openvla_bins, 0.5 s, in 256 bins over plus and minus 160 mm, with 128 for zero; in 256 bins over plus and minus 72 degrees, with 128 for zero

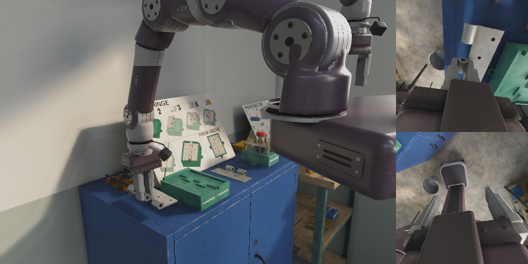R 402 -134 794, 2 97 25, 93 -11 36, 94. L -149 171 815, 2 97 24, 73 -18 66, 20. Base. Camera 418, -2 -97 -25

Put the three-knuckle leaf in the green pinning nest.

128 128 128 128 128 128 255 142 87 124 130 196 145 0 128 128 128
